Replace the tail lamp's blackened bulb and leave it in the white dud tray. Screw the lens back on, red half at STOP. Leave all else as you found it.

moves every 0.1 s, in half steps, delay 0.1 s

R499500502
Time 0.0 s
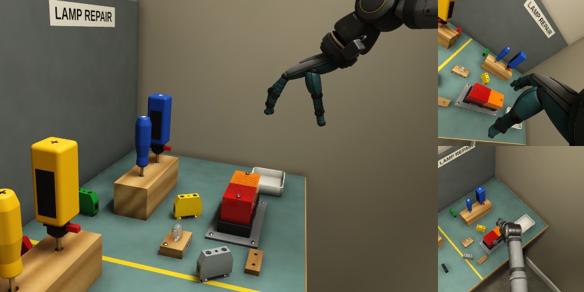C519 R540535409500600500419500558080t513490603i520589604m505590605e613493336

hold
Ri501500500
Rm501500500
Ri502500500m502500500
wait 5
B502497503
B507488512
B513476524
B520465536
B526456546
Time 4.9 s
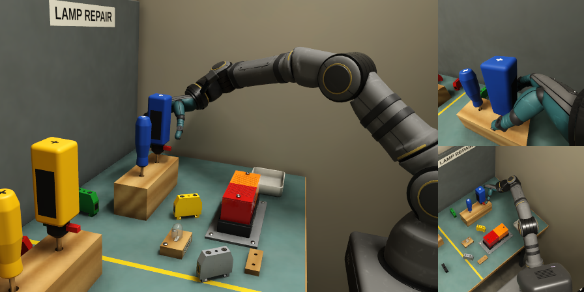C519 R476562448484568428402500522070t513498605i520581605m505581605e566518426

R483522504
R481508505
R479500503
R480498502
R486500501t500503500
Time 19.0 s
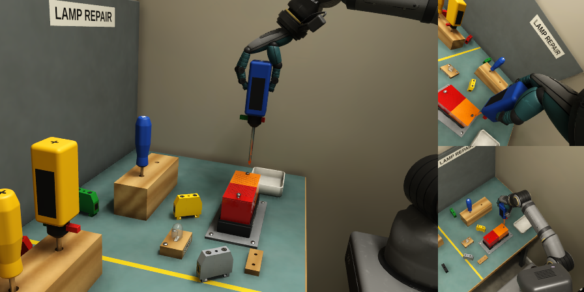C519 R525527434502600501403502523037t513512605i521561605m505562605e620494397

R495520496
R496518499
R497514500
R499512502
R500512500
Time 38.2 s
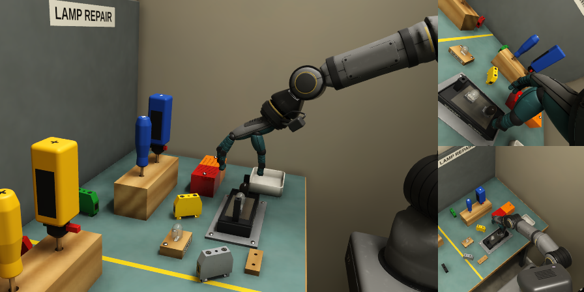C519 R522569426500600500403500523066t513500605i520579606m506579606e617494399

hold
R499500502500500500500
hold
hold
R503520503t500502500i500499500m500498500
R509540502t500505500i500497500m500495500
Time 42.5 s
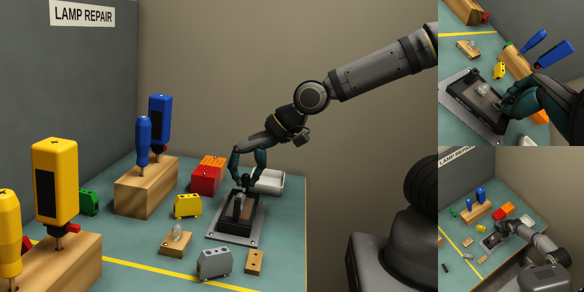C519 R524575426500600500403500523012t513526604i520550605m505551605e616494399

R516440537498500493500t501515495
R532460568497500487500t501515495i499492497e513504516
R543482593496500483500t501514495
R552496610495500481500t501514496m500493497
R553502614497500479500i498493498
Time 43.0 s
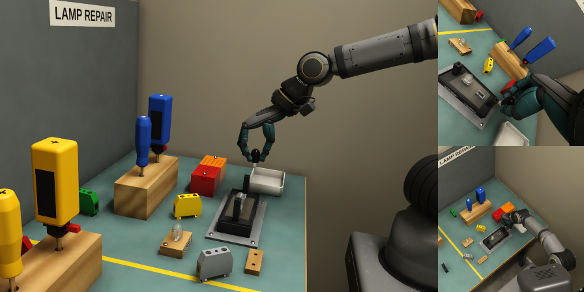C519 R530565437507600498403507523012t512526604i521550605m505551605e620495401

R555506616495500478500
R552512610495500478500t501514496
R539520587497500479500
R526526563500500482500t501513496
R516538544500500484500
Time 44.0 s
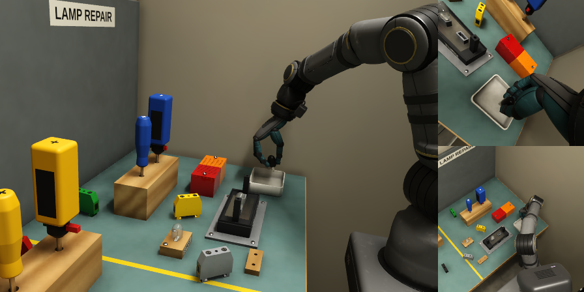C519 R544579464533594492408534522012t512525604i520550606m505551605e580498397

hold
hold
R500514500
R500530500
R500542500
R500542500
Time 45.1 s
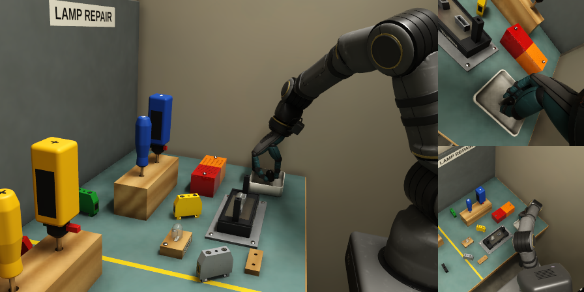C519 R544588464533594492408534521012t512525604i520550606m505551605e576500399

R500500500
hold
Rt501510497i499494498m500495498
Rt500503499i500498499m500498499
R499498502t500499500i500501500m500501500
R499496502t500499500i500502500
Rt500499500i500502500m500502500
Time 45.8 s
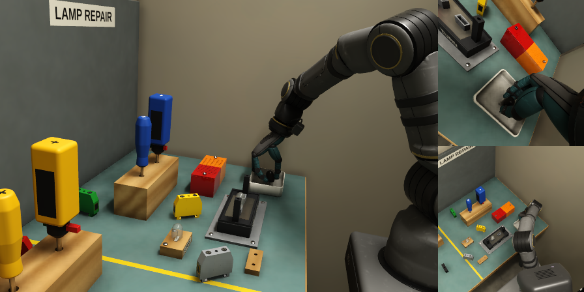C519 R544588464533594492408534522014t512524604i520551606m505552606e576500399

R500496500t500498500i500503500m500503500
R498490499t500495500i500507500m500506500
R495466493t500490500i500512500m500511500
R490438487t501486500i500515500m500514500
R487416479i500512500m500512500e543480476
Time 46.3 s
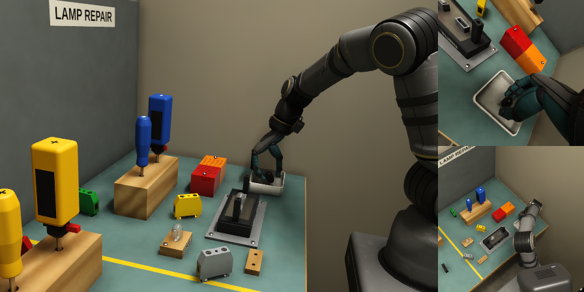C519 R544586463533594492408534522027t512519605i520559606m505559606e577499398

R480410471
R464424449502500504500t500497500
R451444428501500508500e605474509
R442472410501500511500e629480547
R437488406501500514500e615492562
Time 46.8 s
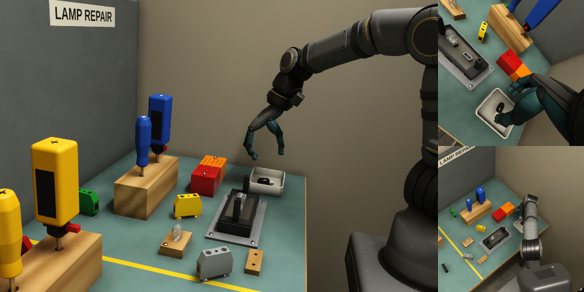C519 R538569455531595493408532522050t513508605i520570606m505571606e591494394

R433496403504500517500e577500545
R428496396505500519500
R426496389503500518500
R425498386503500518500
R424500385503500518500
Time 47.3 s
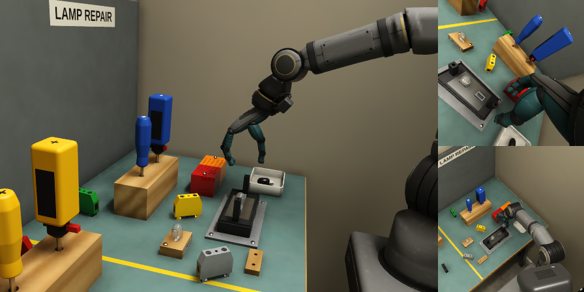C519 R523568433520598496405520522050t513507605i520571606m505571606e607493402

R424500385502500520500
R424500388502500520500
R426500389503500518500
R429508394503500515500
R434520404501500514500
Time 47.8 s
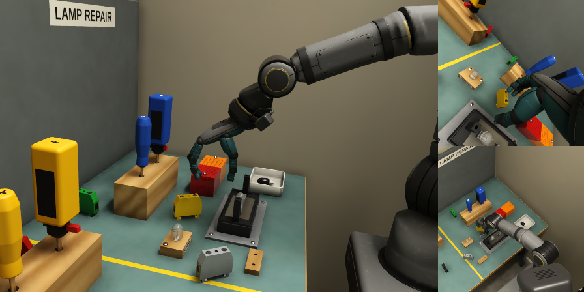C519 R505568409506600499403506523050t513507605i520571606m505571606e602493396

R445534418
R455546435
R469540456
R482526478
hold
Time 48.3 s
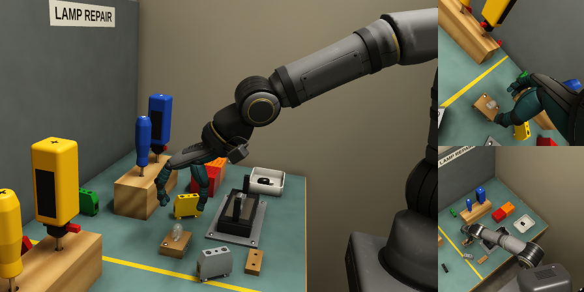C519 R493575392500600500403500523050t513507605i520571606m505571606e590495387

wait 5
R500498503
hold
hold
hold
R500518500t500504500i500497500m500496500
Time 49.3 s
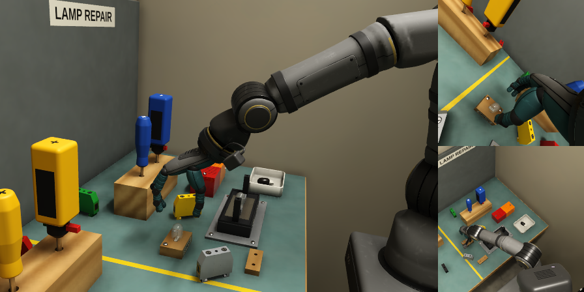C519 R493576391500600500403500523050t513507605i520571606m505571606e589495386

R500538500t500509500i500492500m500491500
R500550500t500512500i500489500m500487500
R500546500t500511500i500488500m501487500
R500538500t500511500i500487500m501487500
R502532501t500511500i500493500m500494500
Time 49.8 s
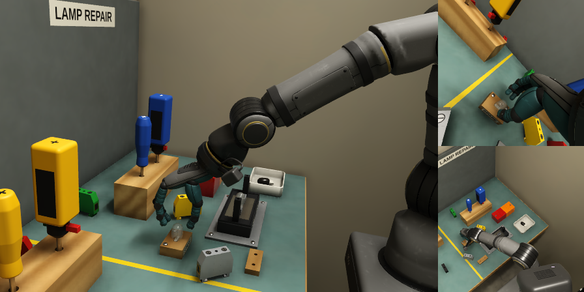C519 R492583390500600500403500523028t513518605i520560606m505558606e586496384

R500520503t500504499i500494499m500495499
Rt500500499i499497499
Rt500504498i499495499m500494498
Rt501511497i499494498m499493497
Rt501513496i499494498
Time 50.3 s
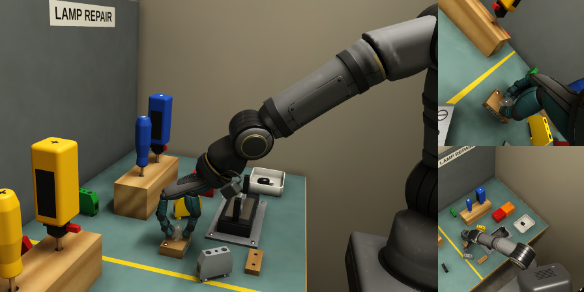C519 R493587391500600500403500523015t513523604i520551605m506551605e584497383

R500500500t501513496i499494498m499493497
hold
hold
hold
hold
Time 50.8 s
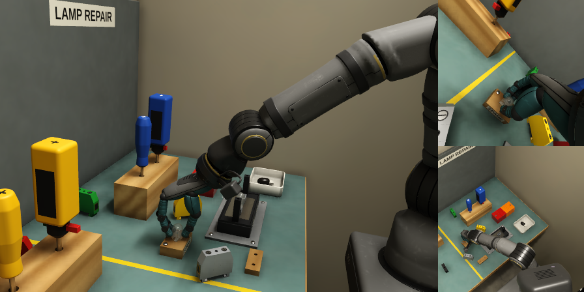C519 R493587390500600500403500523012t513525604i520551605m505550605e584497383

hold
R500500500
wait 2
R500492500
R500482500
R499464502
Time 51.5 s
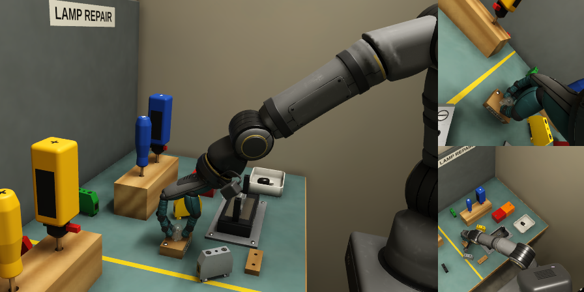C519 R493587390500600500403500523012t512525604i520551605m505550605e584497383

R499448502
R500426503
R505412507
R522418526
R545436553
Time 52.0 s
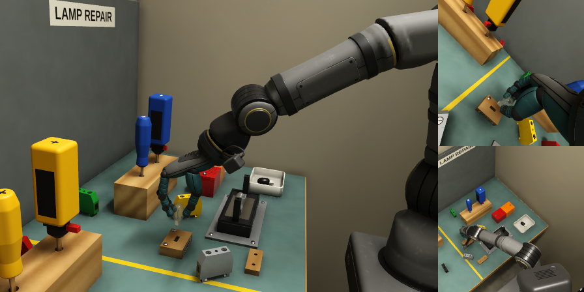C519 R493575390500600500403500523012t512525604i520551605m505550605e590495386

R564464579
R576484594e580496569
R582496599
R585500599
R585502601
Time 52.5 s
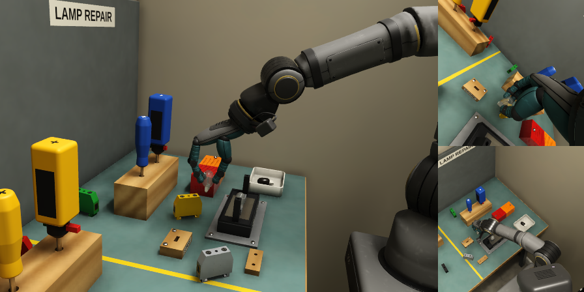C519 R506566406499600500403500523012t512525604i520551605m505550605e606493399

R582504596
R567518579
R547536557
R524552530
R509556515
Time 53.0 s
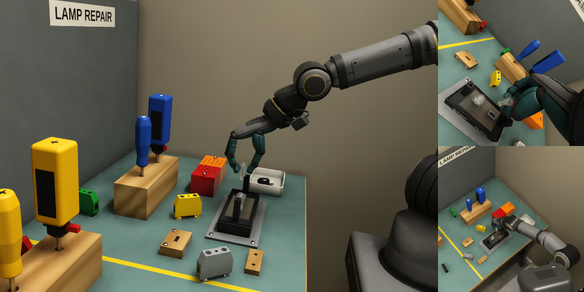C519 R523569424499600499403500523012t512525604i520551605m505550605e622497409

R502540504i498493498
R499520502
hold
hold
hold
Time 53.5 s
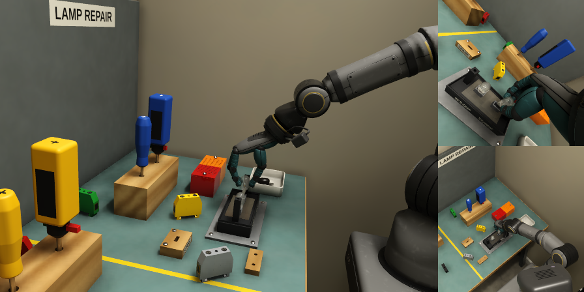C519 R524576426500600500403500523012t512525604i519551605m505550605e619496408

hold
R498506499
R500512497
R500514497
R500512500
R499510502t500512497m501494498
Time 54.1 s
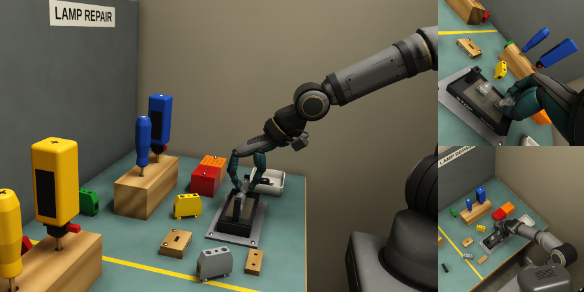C519 R524578425500600500403500523013t512525604i519551605m505550605e618496408

R499510502
R500508500
hold
hold
hold
R500502500t501515495i499492497m499492496
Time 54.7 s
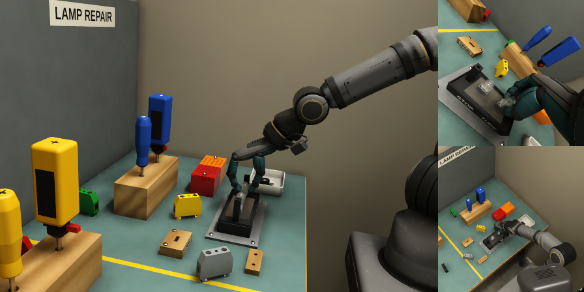C519 R524580425500600500403500523013t512525604i519551605m506551606e617496408

Rt503524491i498487495m498488494
R500504500t503527489i498486494m498486493
R500504500t503527488i498485494m499485493
R499506502
R499510502i497485494
R498516499t504526489
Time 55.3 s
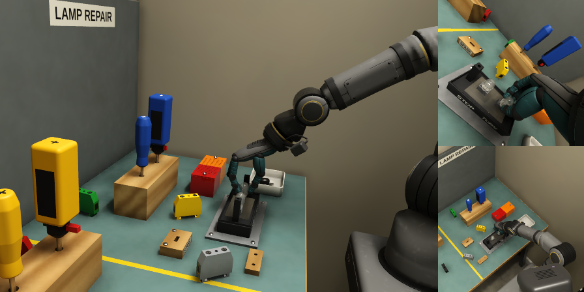C519 R524580426500600500403500523011t511526604i521550605m504550605e617495407

R500520500
R500524500
R500526500
hold
hold
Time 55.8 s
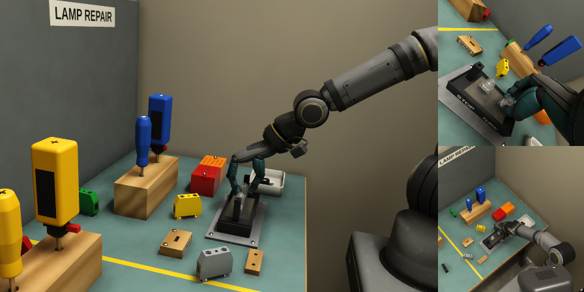C519 R524581426499600500403499523011t511525604i519549605m504549605e616495407

hold
R501518498
R501512498
R501506498
R501502498
R501498498
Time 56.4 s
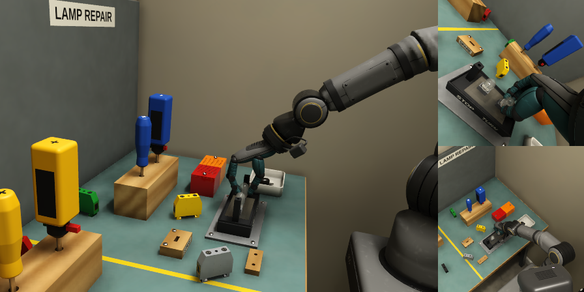C519 R524581426499600500403500523011t511525604i519549605m504548605e616495407

R501494498
R500494500
R500494500
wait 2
Rt504521492i499489496m500489494
R500494500t501507498i500496499m500496498
R500492500t500499500i500501500m500501500
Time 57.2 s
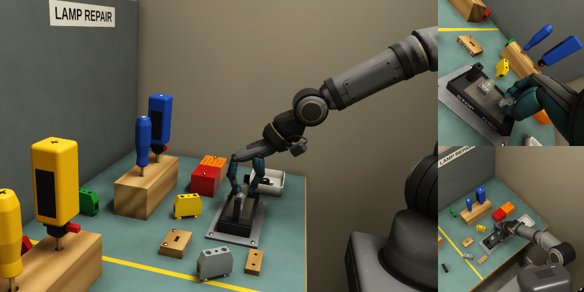C519 R524581426500600500403500523011t511525604i520550605m504549605e617495407

R498488499t500499500i499501500m500501500
R500474500t500498500i499501500m500501500e519506508
R497458503t500498500i499502500m500502500e527510512
R492446516t500495499i500506499m500507499e522510518
R481446536t501491500i500511500m500512499
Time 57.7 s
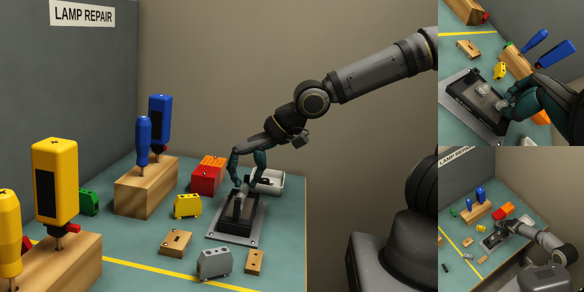C519 R524575426500600500403500523017t511522604i519553606m504553606e619496408

R465464564t501487500i500515500m501515499
R452484590t501484501i500517500m501517500
R442498605t501482500i500518500m501518500
R439500611t501484500i500516500m500516500e435520563
R439502611502498501500i500511500e443534578
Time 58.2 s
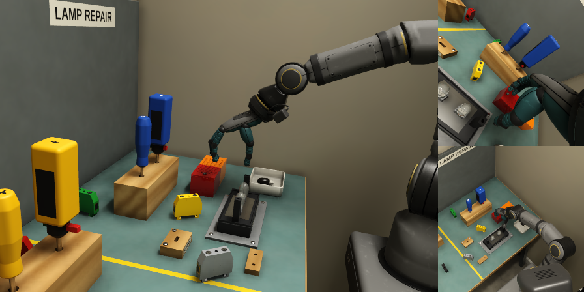C519 R515570442500600499403500523062t512502605i520577606m505577605e613497414

R445510607m500505500e450544583
R457530584t500499500e457540568
R471548554
R485542527
hold
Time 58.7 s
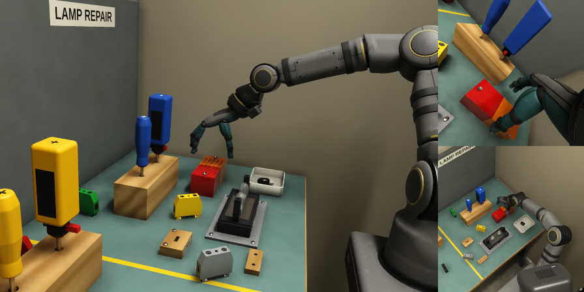C519 R506575460500600499402500522077t512494604i520585606m505584605e603505430

hold
hold
R498528493t500503500i500498500m500498500
R497556485500502500500t500506500i500496500m500495500
R497566485
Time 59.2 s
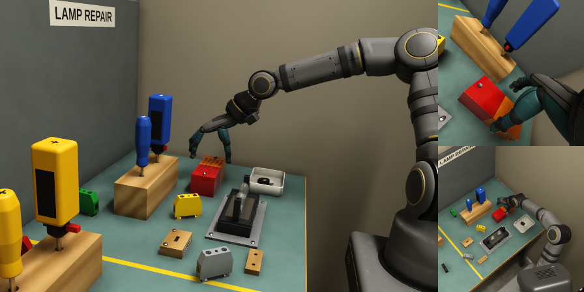C519 R506579461500600500402500522074t513496604i519583606m505583605e602506432

R499552492t500505500i501497500m500495500
R500528497500500500500t500505500i501497500m500495500
R500512500t500505500i500497500m500495500
Rt500505500i500497500m500495500
Rt500505500i500497500m500495500
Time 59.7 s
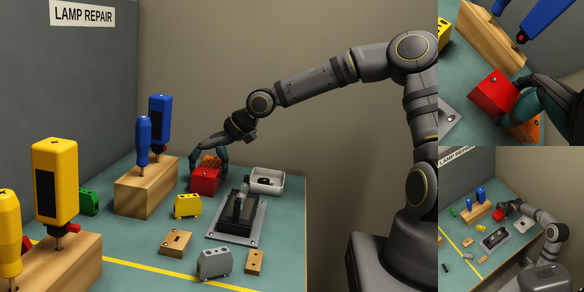C519 R505587459500600500403500523059t513504604i520578606m505575605e599507433

Rt500505500i500497500m500495500
Rt500499500i500497500m500498500
Rt500499500i500497500m500501500
Ri500497500
Ri500496500
hold
Rt500504500i500500499m500498500
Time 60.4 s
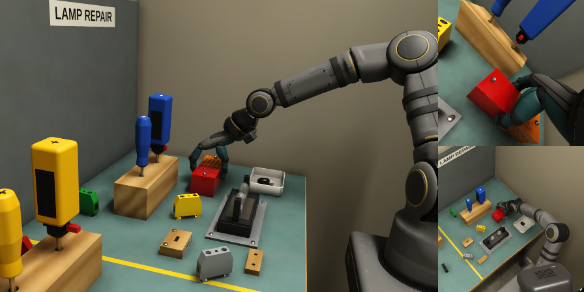C519 R505587459500600500403500523055t513505604i520572606m505573605e599507433

Rt501513500i499497500m500494499
Rt501521498i499493500m500490498
Rt501521498i499490500m500490498
Rt501521497i499488499m500488498
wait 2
R500490500
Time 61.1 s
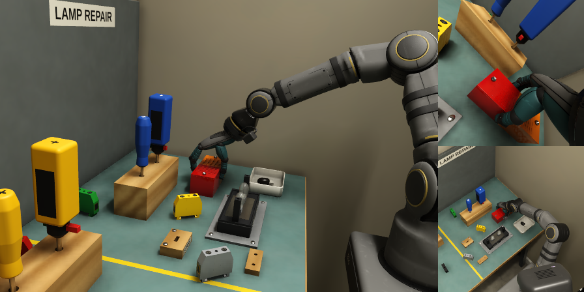C519 R505587459500600500403500523050t513508605i520571605m505571605e599508433

R500476500
R500448500
R498424499
R501406496
R506406487
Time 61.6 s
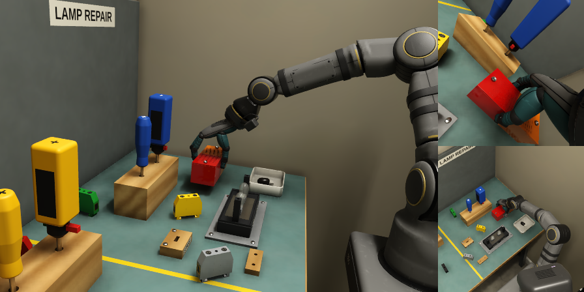C519 R505578459500600500403500523050t513508605i520571605m505571605e601506431

R515424463
R525450438
R534476419
R537492411
R538500407
